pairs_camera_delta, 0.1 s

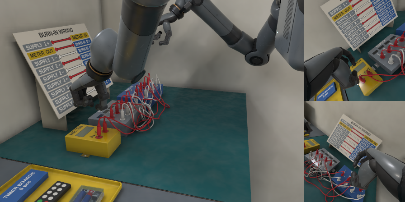R 17 -221 1062, -12 97 20, -99 -14 6, 7, tips 18 30 108, 25 63 109, 6 44 75, -13 40 67. L -165 23 768, 8 87 48, 88 17 -45, 6, tips 17 -30 107, 25 -62 109, 6 -44 75, -13 -40 66. Base. Camera 424, 0 -94 -35

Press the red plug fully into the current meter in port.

R: position x=+0 y=+0 z=+1 thumb thumb_x=+0 thumb_y=+0 thumb_z=+0 index index_x=+0 index_y=-1 index_z=+0 middle middle_x=+0 middle_y=+0 middle_z=-1 ring ring_x=+0 ring_y=+0 ring_z=+1 | L: position x=+3 y=+25 z=-7 rotation rx=+0.0 ry=-1.9 rz=-0.7 grip=+1 thumb thumb_x=+0 thumb_y=+0 thumb_z=+1 index index_x=+0 index_y=+0 index_z=+0 middle middle_x=+0 middle_y=+0 middle_z=+0 ring ring_x=+0 ring_y=+0 ring_z=+0
